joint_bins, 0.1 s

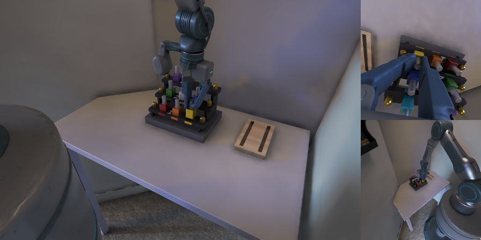R joints 15 51 104 5 25 -15, 547 -131 113, 0 4 -100, 8 100 4, 14. Torso joints 293. Camera 7 -354 475, 73 35 -59, 42 -91 -1

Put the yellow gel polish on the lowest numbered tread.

128 128 128 130 128 126 25 128
